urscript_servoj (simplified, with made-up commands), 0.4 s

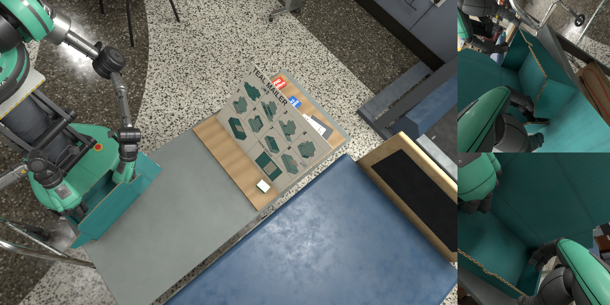R joints 57 45 -68 122 23 -100 67, 461 -163 90, -6 -25 -97, 99 -15 -2, 49, tips 15 12 125, 23 76 125, 6 75 124, -10 40 64, -21 39 58. L joints 45 23 -47 86 61 -59 -64, 548 7 26, 39 -3 -92, 5 100 -1, 18, tips 12 -29 124, 26 -59 125, 8 -64 126, -10 -42 58, -22 -41 52. Torso joints 239. Base. Camera 910 -119 1141, -11 37 -92, 84 53 12
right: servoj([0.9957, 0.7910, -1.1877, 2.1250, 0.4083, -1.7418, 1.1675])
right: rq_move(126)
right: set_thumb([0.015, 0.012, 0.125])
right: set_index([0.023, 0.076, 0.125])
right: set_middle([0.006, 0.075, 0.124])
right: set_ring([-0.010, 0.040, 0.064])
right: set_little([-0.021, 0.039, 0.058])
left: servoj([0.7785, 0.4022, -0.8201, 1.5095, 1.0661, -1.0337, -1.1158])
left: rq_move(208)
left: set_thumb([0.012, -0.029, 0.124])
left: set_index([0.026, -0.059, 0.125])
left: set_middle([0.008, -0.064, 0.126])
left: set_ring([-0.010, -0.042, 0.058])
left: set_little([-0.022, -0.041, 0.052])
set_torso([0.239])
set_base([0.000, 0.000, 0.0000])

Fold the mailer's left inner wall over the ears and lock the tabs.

right: servoj([1.0157, 0.9531, -1.1651, 2.1913, 0.5435, -1.3260, 0.7164])
right: rq_move(115)
right: set_thumb([0.015, 0.012, 0.124])
right: set_index([0.024, 0.079, 0.126])
right: set_middle([0.006, 0.079, 0.126])
right: set_ring([-0.010, 0.041, 0.066])
right: set_little([-0.021, 0.040, 0.060])
left: servoj([0.7954, 0.3833, -0.8266, 1.5106, 1.0519, -1.0457, -1.0897])
left: rq_move(96)
left: set_thumb([0.015, -0.009, 0.124])
left: set_index([0.024, -0.083, 0.125])
left: set_middle([0.007, -0.084, 0.125])
left: set_ring([-0.010, -0.041, 0.064])
left: set_little([-0.021, -0.039, 0.058])
